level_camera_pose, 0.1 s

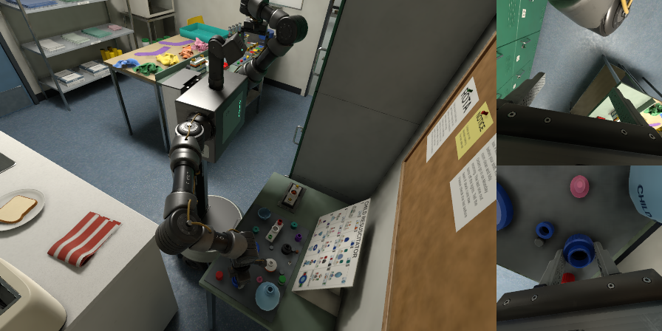R 55 1032 404, 0 100 0, 34 0 -94, 48. L 68 446 1335, 0 99 16, -97 -4 24, 110. Base. Camera 1807, 6 69 72, 100 -9 0
R514758351500600500534500406048 L517611584500599516403496524110 B500500500

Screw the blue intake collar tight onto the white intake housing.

R515753353500600500534500406039
